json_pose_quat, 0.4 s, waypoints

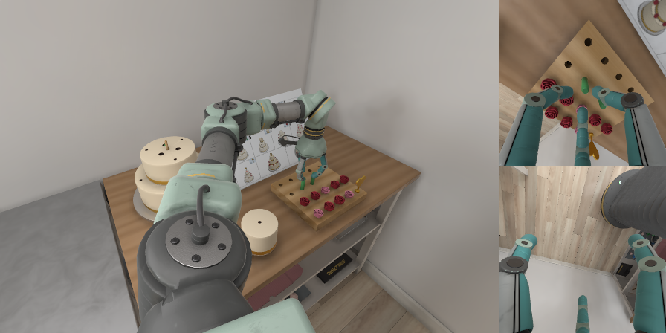R 385 -351 358, 0 0 -100, 0 100 0, 142, tips 0 -82 147, 71 41 147, -71 41 147. L 446 606 108, 1 0 -100, 2 100 0, 34, tips 0 25 147, 22 -13 146, -22 -13 146. Base. Head 70 37. Camera 54 83 611, 27 75 -60, 94 -34 0
{"right": {"position": [0.385, -0.351, 0.358], "rotation": [0.000, 0.001, 1.000, 0.001], "gripper": 0.142, "thumb": [0.000, -0.082, 0.147], "index": [0.071, 0.041, 0.147], "middle": [-0.071, 0.041, 0.147]}, "left": {"position": [0.446, 0.606, 0.108], "rotation": [0.003, 0.011, 1.000, 0.001], "gripper": 0.034, "thumb": [0.000, 0.025, 0.147], "index": [0.022, -0.013, 0.146], "middle": [-0.022, -0.013, 0.146]}, "base": [0.000, 0.000, 0.000], "head": [1.223, 0.645]}

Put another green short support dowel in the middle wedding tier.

{"right": {"position": [0.386, -0.351, 0.359]}, "left": {"position": [0.445, 0.611, 0.104], "rotation": [0.003, 0.013, 1.000, -0.001], "gripper": 0.025, "thumb": [0.000, 0.018, 0.146], "index": [0.019, -0.011, 0.146], "middle": [-0.019, -0.011, 0.146]}, "head": [1.221, 0.646]}
